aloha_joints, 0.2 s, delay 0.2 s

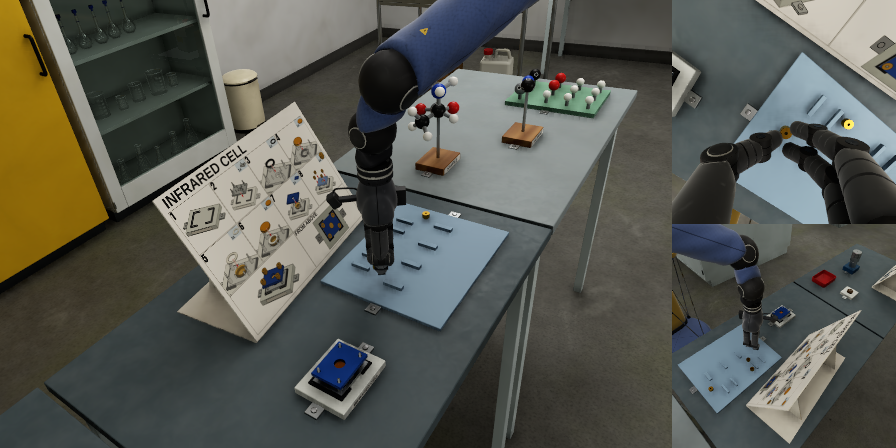R joints 112 8 -126 83 -60 25 -133, 856 33 58, 0 0 -100, 48 -88 0, 4, tips 0 -14 176, 15 17 178, -15 9 177. Torso joints 622. Camera 491 718 684, 46 -69 -57, -86 -49 -10
[1.951, 0.137, -2.191, 1.454, -1.046, 0.433, -2.324, 0.03, 0.000, -0.014, 0.176, 0.015, 0.017, 0.178, -0.015, 0.009, 0.177, 0.622]

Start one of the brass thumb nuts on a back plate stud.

[1.962, 0.158, -2.179, 1.502, -1.021, 0.373, -2.304, 0.00, 0.000, -0.011, 0.175, 0.015, 0.014, 0.177, -0.015, 0.009, 0.177, 0.622]
